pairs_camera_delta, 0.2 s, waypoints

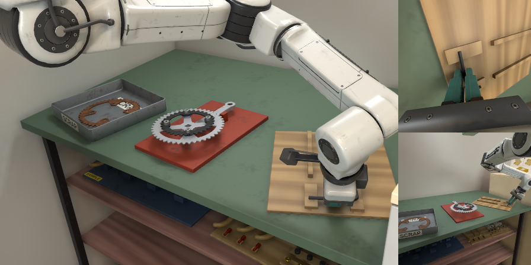R 260 125 868, 16 51 84, 13 -86 50, 10. Base. Camera 575, -9 -87 -48

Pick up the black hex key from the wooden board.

position x=+0 y=+1 z=+0 rotation rx=-0.5 ry=+0.1 rz=-0.1 grip=-10 | base forward=+0 left=+0 turn_left=+0.0
